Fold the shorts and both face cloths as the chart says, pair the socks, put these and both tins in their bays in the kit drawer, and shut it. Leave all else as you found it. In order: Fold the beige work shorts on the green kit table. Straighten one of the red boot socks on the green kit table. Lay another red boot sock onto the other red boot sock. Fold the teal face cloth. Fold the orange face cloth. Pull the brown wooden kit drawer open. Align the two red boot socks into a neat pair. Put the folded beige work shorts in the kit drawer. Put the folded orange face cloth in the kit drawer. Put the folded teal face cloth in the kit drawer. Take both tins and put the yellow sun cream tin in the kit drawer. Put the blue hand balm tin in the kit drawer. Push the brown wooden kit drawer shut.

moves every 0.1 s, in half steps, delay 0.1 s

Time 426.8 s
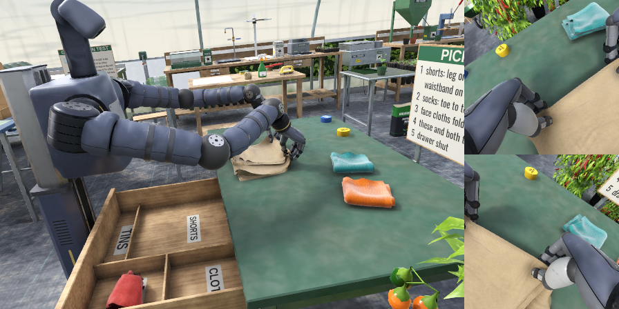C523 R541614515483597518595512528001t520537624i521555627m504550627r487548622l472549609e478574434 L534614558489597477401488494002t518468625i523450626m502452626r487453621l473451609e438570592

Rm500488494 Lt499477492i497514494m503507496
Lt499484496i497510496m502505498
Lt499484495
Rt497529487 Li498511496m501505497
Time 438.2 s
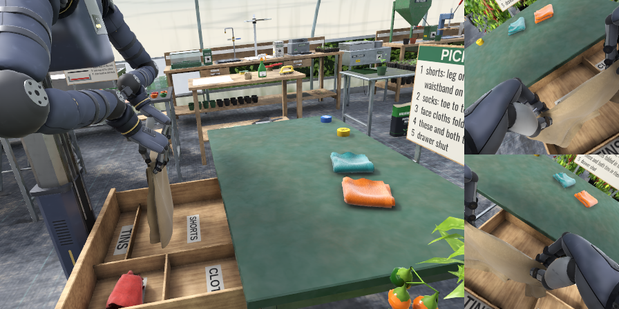C523 R433587451478596519595517525002t521536624i524554627m505551627r487548622l472549609e417519356 L426587493485596478402483495002t517469625i520451625m503453625r487453621l473451609e404534584

R460518495 L462518496e478508496
R472512497 L472512497e486506497
R487506500 L487506498
hold
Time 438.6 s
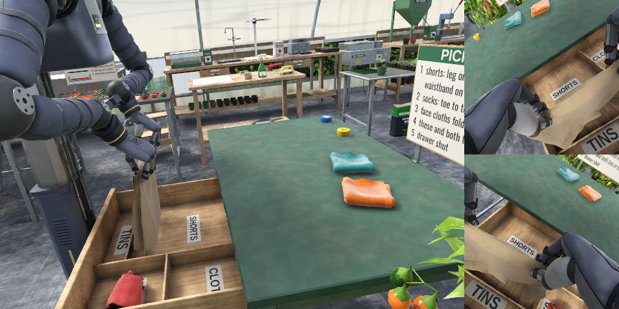C523 R423592450478596519595517525002t521536624i524554627m505551627r487548622l472549609e412519356 L417592492484596478402483495002t517469625i520451625m503453625r487453621l473451609e399536583

hold
L500498500
hold
hold
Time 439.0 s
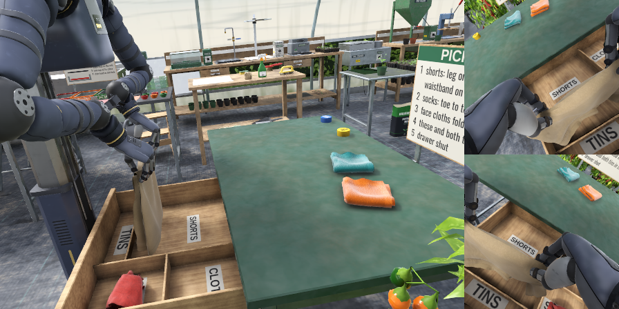C523 R423592450478596519595517525002t521536624i524554627m505551627r487548622l472549609e412520356 L417592492484596478402482495002t517469625i520451625m503453625r487453621l473451609e398536583

hold
hold
hold
hold
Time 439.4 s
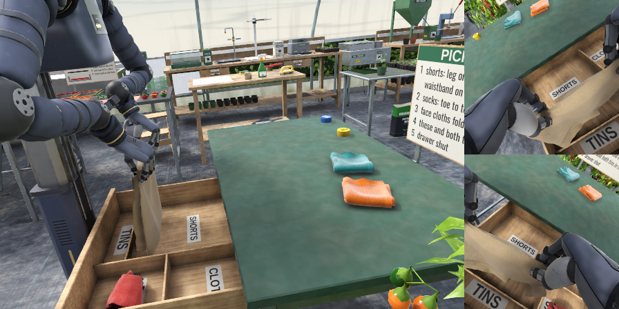C523 R423592450478596519595517525002t521536624i524554627m505551627r487548622l472549609e412520356 L417592492484596478402482495002t517469625i520451625m503453625r487453621l473451609e398536583

hold
hold
hold
hold
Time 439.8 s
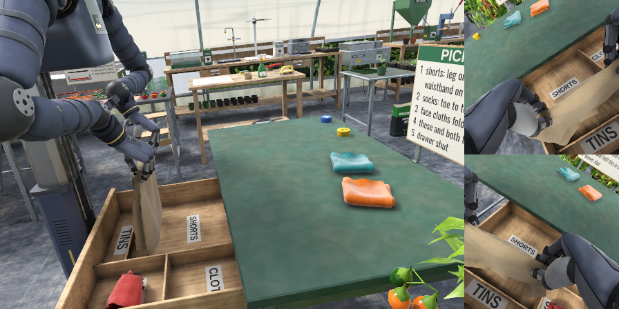C523 R423592450478596519595517525002t521536624i524554627m505551627r487548622l472549609e412520356 L417592492484596478402482495002t517469625i520451625m503453625r487453621l473451609e398536583

hold
hold
hold
hold
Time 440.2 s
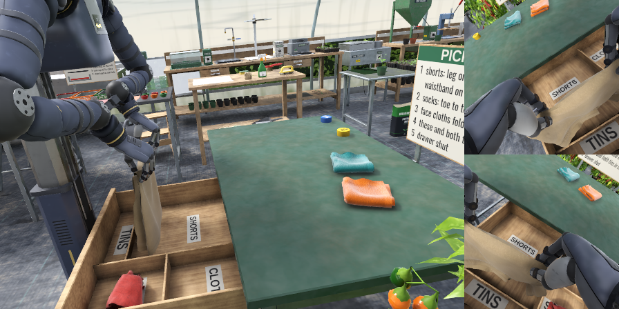C523 R423592450478596519595517525002t521536624i524554627m505551627r487548622l472549609e412520356 L417592492484596478402482495002t517469625i520451625m503453625r487453621l473451609e398536583

hold
hold
hold
hold
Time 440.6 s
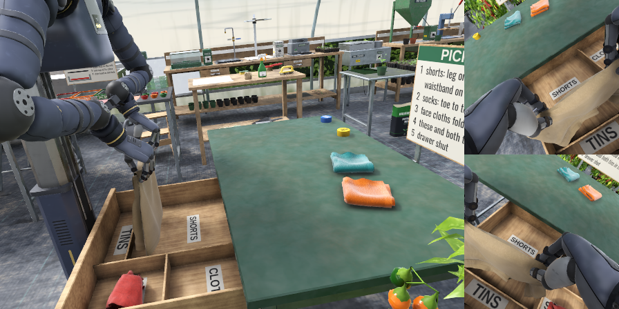C523 R423592450478596519595517525002t521536624i524554627m505551627r487548622l472549609e412520356 L417592492484596478402482495002t517469625i520451625m503453625r487453621l473451609e398536583

hold
hold
hold
hold
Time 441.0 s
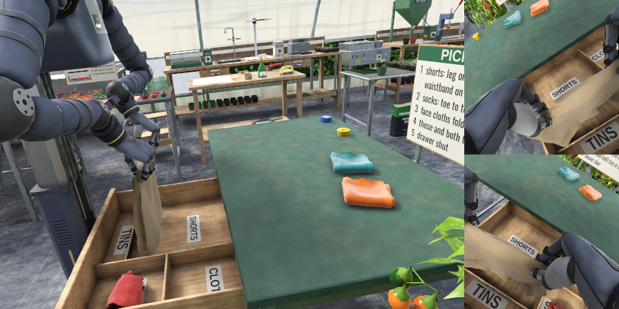C523 R423592450478596519595517525002t521536624i524554627m505551627r487548622l472549609e412520356 L417592492484596478402482495002t517469625i520451625m503453625r487453621l473451609e398536583

hold
hold
hold
hold
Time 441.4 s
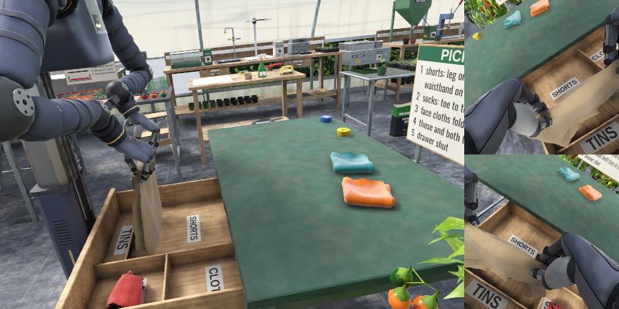C523 R423592450478596519595517525002t521536624i524554627m505551627r487548622l472549609e412520356 L417592492484596478402482495002t517469625i520451625m503453625r487453621l473451609e398536583

hold
hold
hold
hold
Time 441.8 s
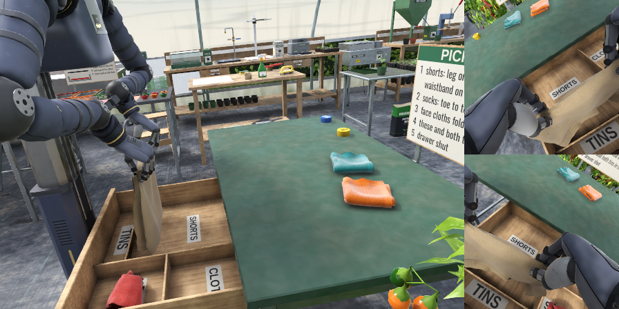C523 R423592450478596519595517525002t521536624i524554627m505551627r487548622l472549609e412520356 L417592492484596478402482495002t517469625i520451625m503453625r487453621l473451609e398536583

hold
hold
R500508500 L500508500
R501518498 L502518501
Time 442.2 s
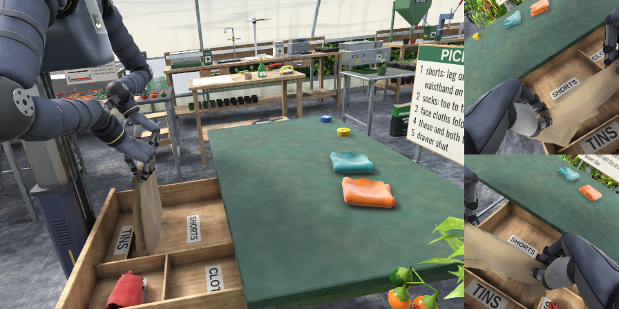C523 R423592450478596519595517525002t521536624i524554627m505551627r487548622l472549609e412520356 L417592492484596478402482495002t517469625i520451625m503453625r487453621l473451609e398536583

R503526499 L502526501
R504532500 L504532500
R509536500 L509536500
R515536501e511510510 L514536503e506500496
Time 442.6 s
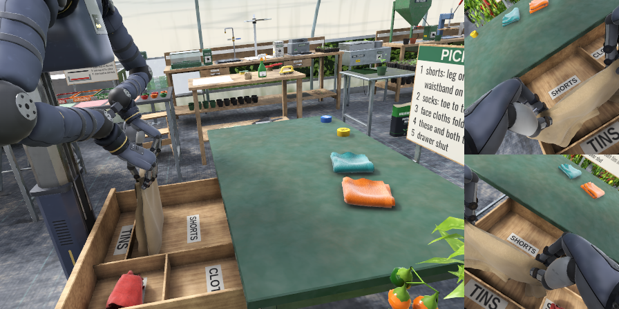C523 R424598450477596519595517525002t521536624i524554627m505551627r487548622l472549609e412521357 L418598492484596478402482495002t517469625i520451625m503453625r487453621l473451609e398537582

R523534503501500498500 L522534504499500497500e513498497
R530532504 L531532504
R533532505 L533532505
R533530505499500497500 L533532505501500498500
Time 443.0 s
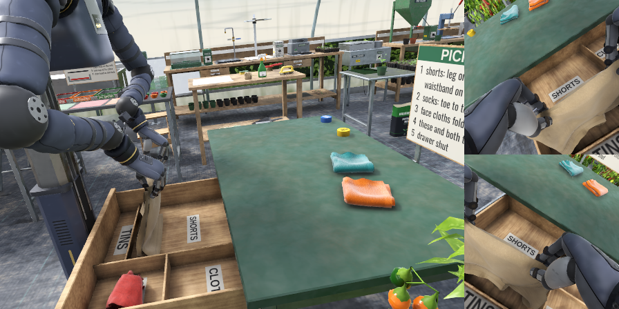C523 R429606451478596520595517525002t521536624i524554627m505550627r487548622l472549609e414524360 L423606493485596478401484495002t517469625i520451625m503453625r487453621l473451609e400537581

R532532503 L531532504
R530532504501500498500 L529532505499500497500
R530532504502500496500 L529532505499500497500
R530532504 L530530504502498496500e514504489
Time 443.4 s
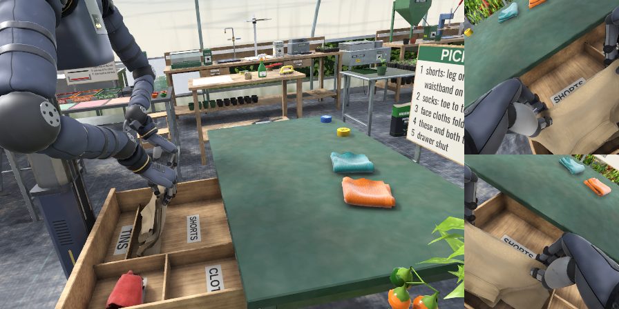C523 R436614452480596520596515525002t521536624i524554627m505550627r487548622l472549609e416527363 L430614494487597478401485495002t517469625i520451625m503453625r487453621l473451609e402537580

R527530504501500498500 L528528503
R525526504502500496500 L523526503499500497500
R519520503 L518522504
R513514502 L512514504
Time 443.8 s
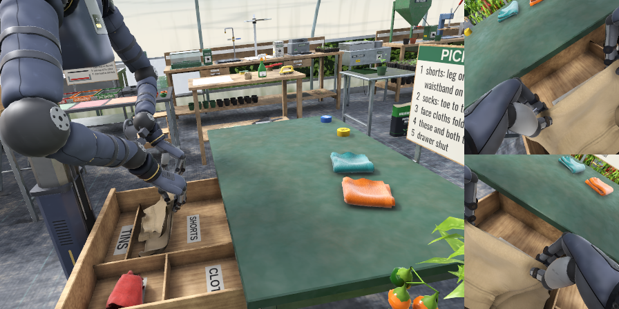C523 R442620452482596520596513525002t521536624i524554627m505551627r487548622l472549609e417530366 L436620495489597478401487495002t517469625i520451625m503453625r487453621l473451609e404538578

L506506501501500498500
hold
L500500500
hold
hold
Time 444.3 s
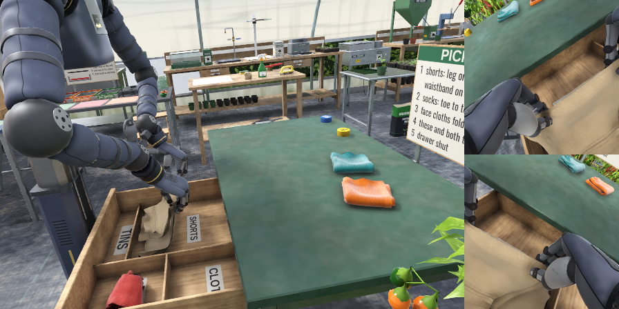C523 R444621453482596521596512525002t521536624i524554627m505550627r487548622l472549609e417531368 L437621495489597479401488495002t517469625i520451625m503453625r487453621l473451609e404539577

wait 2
R498492499 L497492501
R494484499 L494484499499500502500
R489474499499500502500e508488488 L489474499
R486466497 L486466497
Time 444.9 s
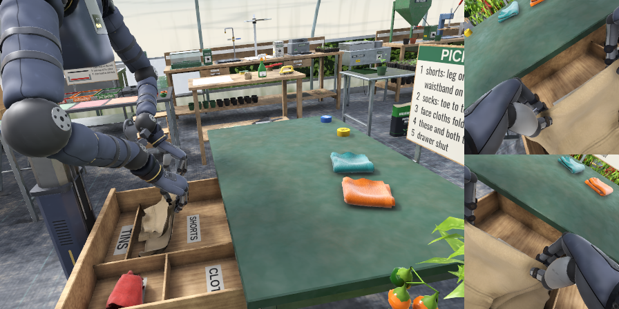C523 R443620453482596520596513525002t521536624i524554627m505550627r487548622l472549609e417530367 L436620495489597478401487495002t517469625i520451625m503453625r487453621l473451609e404538578

R484462496499498502500 L483462498501500503500
R479462498 L481460497e504490511
R479462498499500502500 L479460496501500503500
R479460498500500504500 L479462498500500504500
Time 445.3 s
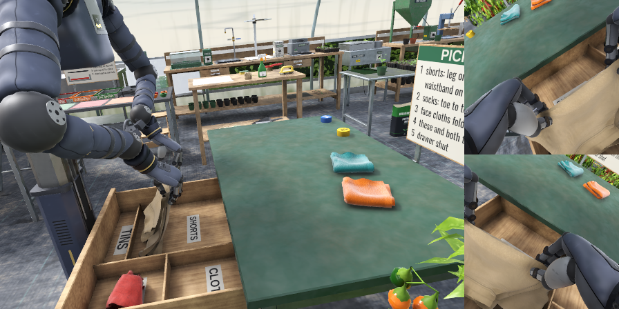C523 R439612452481596520596514526002t521536624i524554627m505551627r487548622l472549609e418527363 L433612494488597478401486495002t517469625i520451625m503453625r487453621l473451609e404537580

R478460496500500504500 L477462497
R478460496 L478460496499500502500
R477460497498500504500 L477458497498500504500
R475458496 L475458496500500504500e499496506
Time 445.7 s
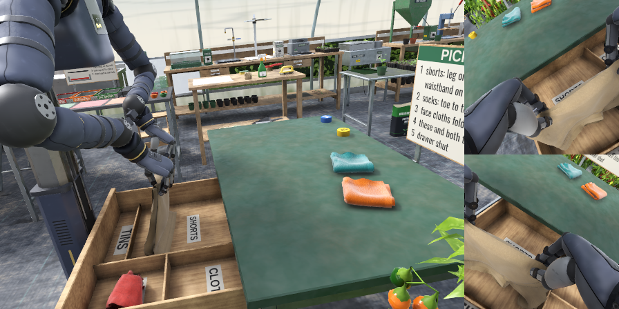C523 R434603451479596519595516526002t521536624i524554627m505551627r487548622l472549609e416523360 L428603494486597478401484495002t517469625i520451625m503453625r487453621l473451609e402536582

R475458496500500504500 L475460496e501498503
R473460496500500504500 L473460496500500504500
R470464496 L470464496
R470470496498500504500 L469468496500500504500
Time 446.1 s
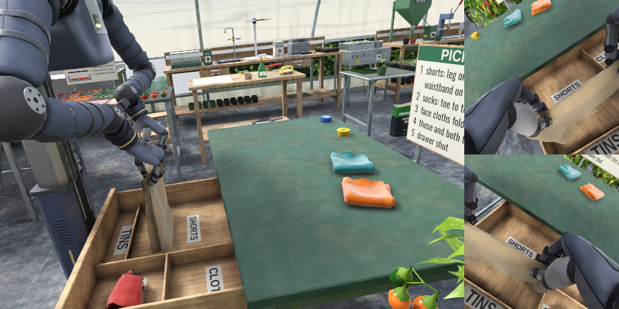C523 R429594450476595519595519525002t521535624i524554627m505551627r487548622l472549609e415520357 L422594493483596478402481495002t517469625i520451625m503453625r487453621l473451609e402535583

R466476496e498492495 L467476495
R464482495498500504500e496494494 L467482495501500503500
R462486495500500504500 L462486495500500504500
R458490495500500504500 L456490494
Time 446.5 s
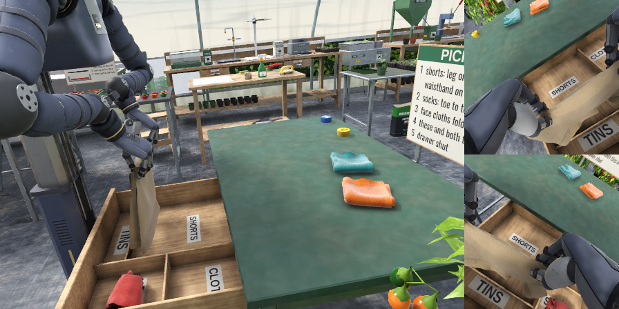C523 R421589449474595518594521525002t521535624i524554627m505551627r487548622l472549609e414518355 L415589492481596478402479494002t517469625i520451625m503453625r487453621l473451609e399536582

R456494494498500504500 L454494493500500504500e483508494
R453496495498500504500 L454496493e486508493
R458500495 L458500495
R462504495 L462504495499500502500
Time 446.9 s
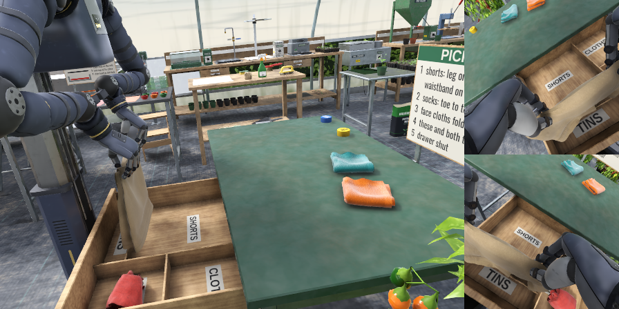C523 R412587448471594517594524525002t521535624i524554627m505551627r487548622l472549609e409518354 L405587490478595478403476495002t517469625i520451625m503453625r487453621l473451609e395538581

R470506496 L472506497
R480506499 L480506499
R491504500 L489504499
R498500499
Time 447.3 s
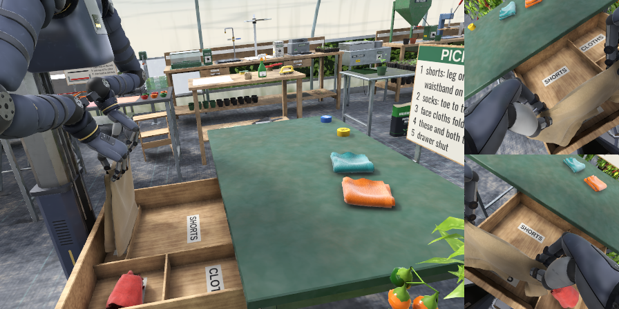C523 R405588447471594517594524525002t521535624i524554627m505550627r487548622l472549609e406518354 L399588489478595477403476495002t517469625i520451625m503453625r487453621l473451609e391539580

hold
hold
hold
hold
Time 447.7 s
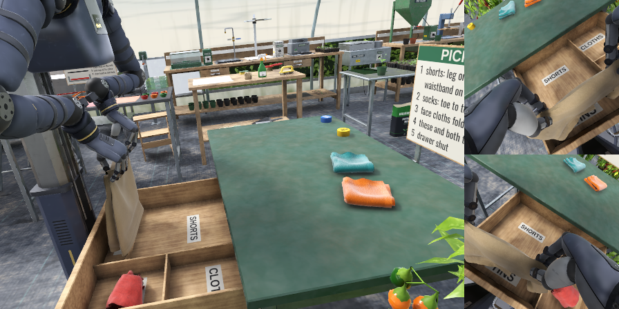C523 R405588447471594517594524525002t521535624i524554627m505550627r487548622l472549609e406518354 L398588489477595477403476495002t517469625i520451625m503453625r487453621l473451609e390539580

hold
hold
hold
hold
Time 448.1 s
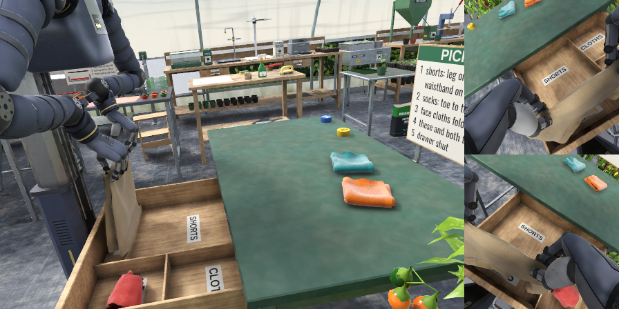C523 R405588447471594517594524525002t521535624i524554627m505550627r487548622l472549609e406518354 L398588489477595477403476495002t517469625i520451625m503453625r487453621l473451609e390539580

hold
R500500500
hold
hold
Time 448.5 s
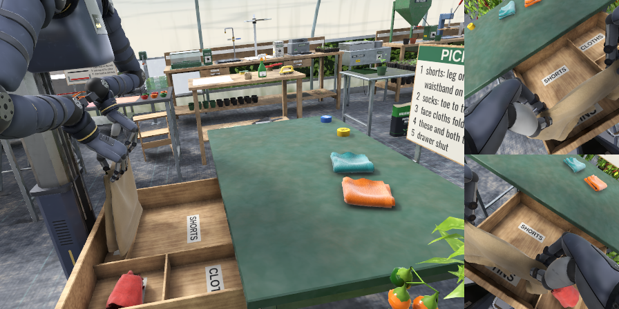C523 R405588447471594517594524525002t521535624i524554627m505550627r487548622l472549609e406518354 L398588489477595477403476495002t517469625i520451625m503453625r487453621l473451609e390539580

hold
hold
hold
hold
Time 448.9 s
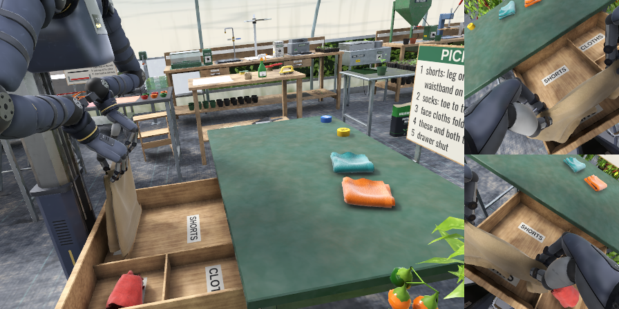C523 R405588447471594517594524525002t521535624i524554627m505550627r487548622l472549609e406518354 L398588489477595477403476495002t517469625i520451625m503453625r487453621l473451609e390539580

hold
hold
hold
hold
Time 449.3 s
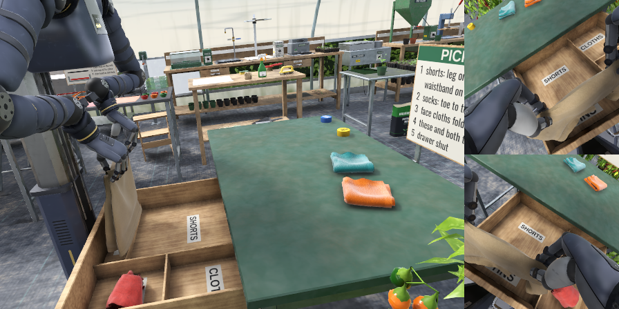C523 R405588447471594517594524525002t521535624i524554627m505551627r487548622l472549609e406518354 L398588489477595477403476495002t517469625i520451625m503453625r487453621l473451609e390539580

hold
hold
hold
hold
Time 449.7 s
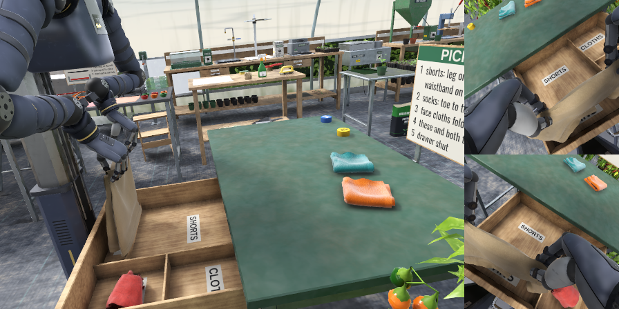C523 R405588447471594517594524525002t521535624i524554627m505550627r487548622l472549609e406518354 L398588489477595477403476495002t517469625i520451625m503453625r487453621l473451609e390539580

hold
hold
hold
hold
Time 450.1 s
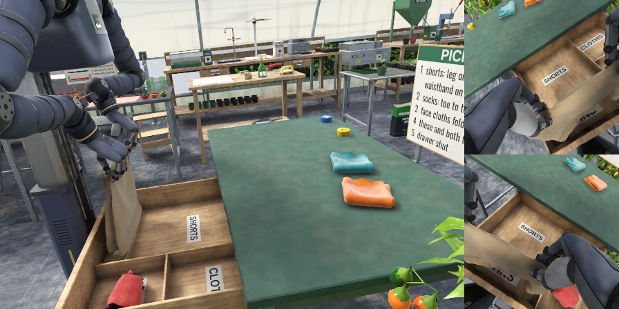C523 R405588447471594517594524525002t521535624i524554627m505550627r487548622l472549609e406518354 L398588489477595477403476495002t517469625i520451625m503453625r487453621l473451609e390539580

hold
hold
hold
hold
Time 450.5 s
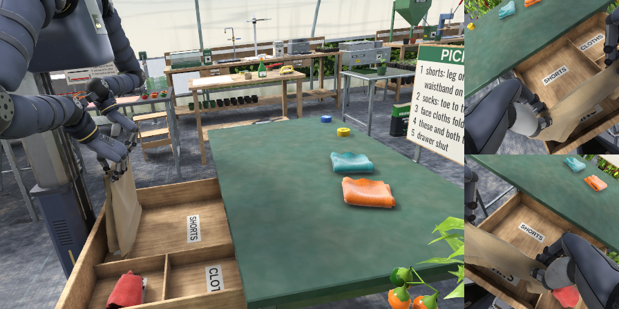C523 R405588447471594517594524525002t521535624i524554627m505550627r487548622l472549609e406518354 L398588489477595477403476495002t517469625i520451625m503453625r487453621l473451609e390539580

hold
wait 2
R492500498501500503500 L494500499501500503500
R486500497499500506500 L485500499501500507500
R479502496496500512500 L477502497499500511500
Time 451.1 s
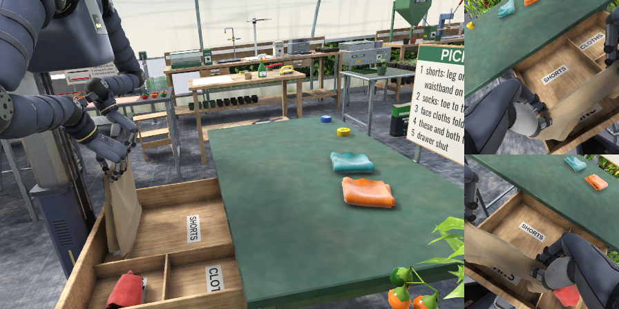C523 R404588447470594517593526525002t521535624i524554627m505550627r487548622l472549609e406518354 L397588489476594478404474495002t517469625i520451625m503453625r487453621l473451609e390539580

R475504496496498513500 L475504496498500513500
R480506499496498513500 L481506497499500515500
R489510499497500514500 L489510499499500515500e511500501
R496524498 L498524499e511498501
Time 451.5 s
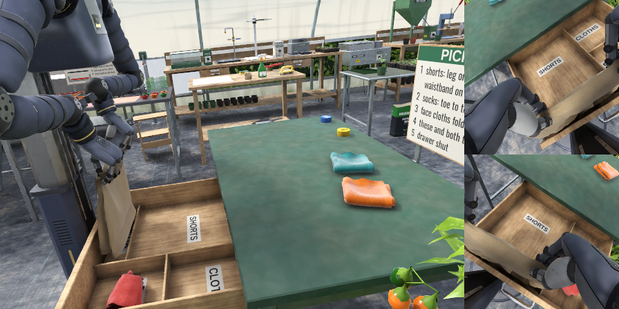C523 R399590446461591514590535524002t521535625i524554627m505550627r487548622l472549609e406519355 L392590489467591477407465495002t517469625i520451625m503453625r487453621l473451609e389540579

R503536499499500502500 L502536501e504498500
R504534502 L504534502
R506524501501500498500 L506526501501500498500
R515516501501500494500 L516516504501500494500
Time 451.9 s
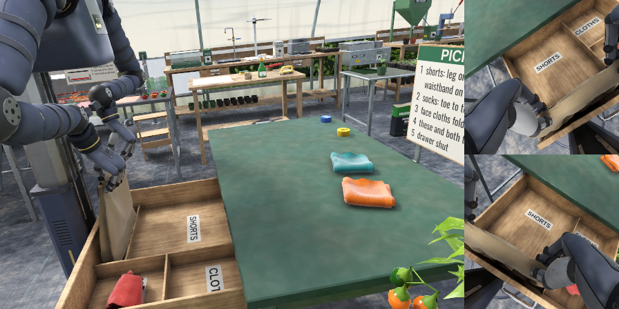C523 R399597446459590514590537524002t521535625i524554627m505550627r487548622l472549609e406520356 L392597489465591477407463495002t517469625i520451625m503453625r487453621l473451609e390539580

R525512504501500494500 L525510504499500493500
R533508505503500495500 L533508505501500494500
R539506506502500492500e519502503 L539506506501500494500
R542506505502500492500 L542506505501500494500
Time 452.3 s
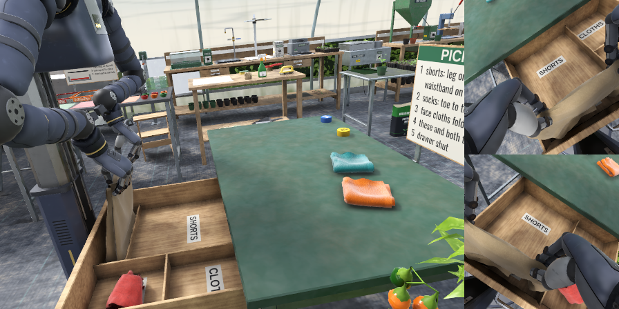C523 R405599447463592515591533525002t521535625i524554627m505550627r487548622l472549609e407521357 L398599489469592477406468495002t517469625i520451625m503453625r487453621l473451609e392539580

R540506505503500495500 L541506507501500494500
R538508505501500494500 L538508505499500493500e521496504
R536510505501500494500 L533510505499500493500
R531512504503500495500 L531512504501500494500
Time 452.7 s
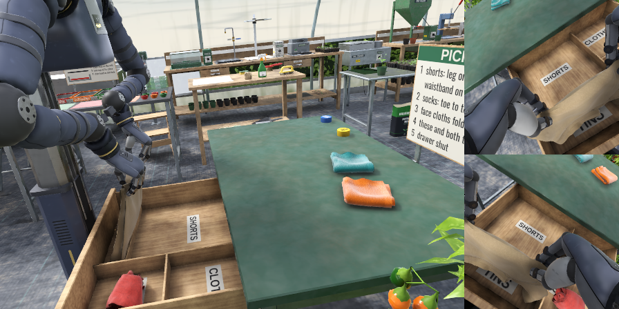C523 R414601448468593516593527525002t521535625i524554627m505550627r487548622l472549609e411522358 L408601491474594477404473495002t517469625i520451625m503453625r487453621l473451609e395538581

R530514504503500495500 L531514504501500494500
R531516504501500494500 L531516504501500494500
R531516504501500494500 L531516504500500496500
R531516504501500494500 L530518506500500496500
